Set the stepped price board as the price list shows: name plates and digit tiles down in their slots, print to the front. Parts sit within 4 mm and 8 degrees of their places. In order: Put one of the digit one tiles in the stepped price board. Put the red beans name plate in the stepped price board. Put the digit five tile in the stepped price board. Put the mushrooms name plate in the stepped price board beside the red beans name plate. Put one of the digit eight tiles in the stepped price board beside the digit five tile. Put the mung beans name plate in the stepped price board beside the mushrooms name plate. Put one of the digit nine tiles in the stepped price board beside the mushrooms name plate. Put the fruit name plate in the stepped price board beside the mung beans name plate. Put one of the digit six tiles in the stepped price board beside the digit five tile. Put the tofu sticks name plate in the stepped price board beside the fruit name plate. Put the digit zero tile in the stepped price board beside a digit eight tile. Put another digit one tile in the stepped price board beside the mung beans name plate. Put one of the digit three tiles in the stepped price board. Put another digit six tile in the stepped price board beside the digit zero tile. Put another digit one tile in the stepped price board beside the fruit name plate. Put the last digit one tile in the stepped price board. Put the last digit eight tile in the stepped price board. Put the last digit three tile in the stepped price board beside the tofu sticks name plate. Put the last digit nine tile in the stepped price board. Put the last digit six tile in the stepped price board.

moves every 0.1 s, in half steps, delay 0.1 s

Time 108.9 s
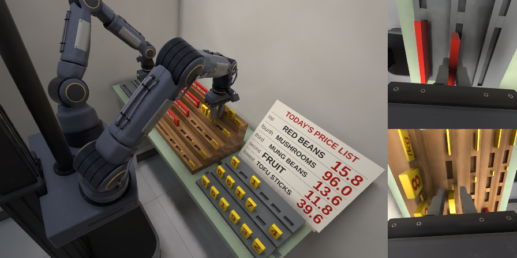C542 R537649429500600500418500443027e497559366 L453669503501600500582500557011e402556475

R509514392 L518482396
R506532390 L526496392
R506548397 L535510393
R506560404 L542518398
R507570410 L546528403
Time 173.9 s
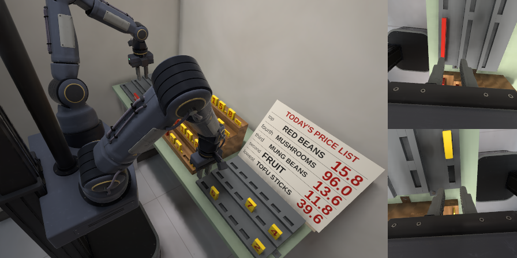C542 R527677373500600500418500443027e498556333 L446649501500600500582500557027e391549464

R543492435
R523496467
R506496487
R498498499
hold
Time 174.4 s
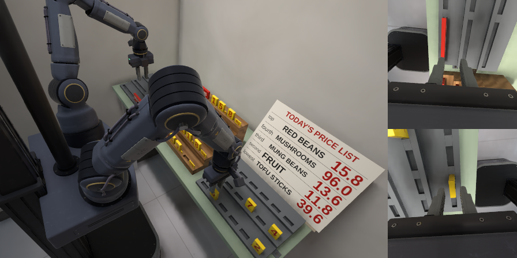C542 R534676362500600500418500443027e498556328 L446649501500600500582500557027e391549464

hold
hold
hold
R499498502
hold
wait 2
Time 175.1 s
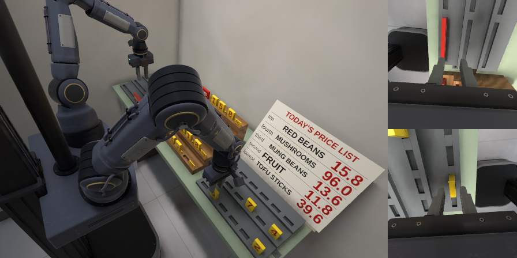C542 R534676362500600500418500443027e498556328 L446649501500600500582500557027e391549464

R498528499
R499554497
R499552497
R498532499
R496512499
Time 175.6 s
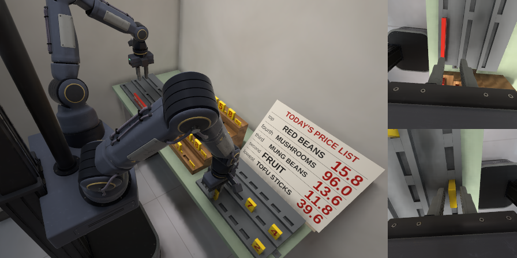C542 R534685362500600500418500443027e504561331 L446649501500600500582500557027e391549464

hold
hold
R500498500500500500473
hold
R498500499
hold
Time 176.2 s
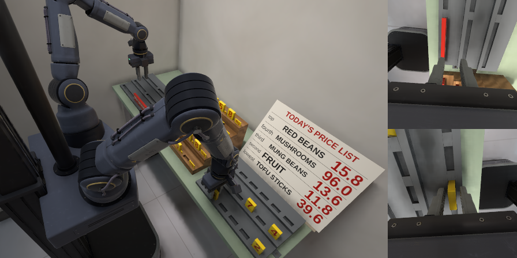C542 R534685362500600500418500443022e504561331 L446649501500600500582500557027e390549464

hold
hold
R498494499
R498470499
R498444503
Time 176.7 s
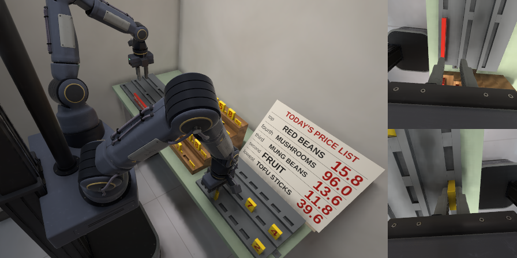C542 R534683362500600500418500443011e503560331 L446649501500600500582500557027e391549464

R485440519
R470450540
R458462561
R450468572
R444478581
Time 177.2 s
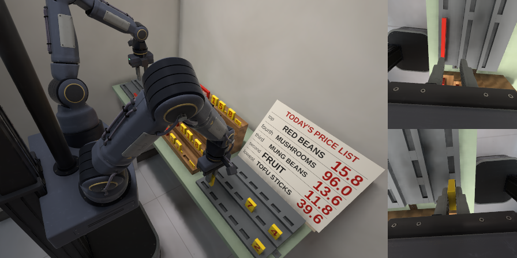C542 R526671374500600500418500443011e495554332 L446649501500600500582500557027e391549464

R443484582
R442490584
R444494581
R449500574
R453506567
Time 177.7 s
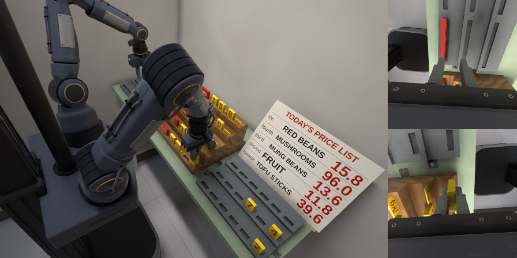C542 R512669395500600499418500443011e495553344 L446649501500600500582500557027e391549464

R464516553
R474522538
R487528518
R497530505
R502518497
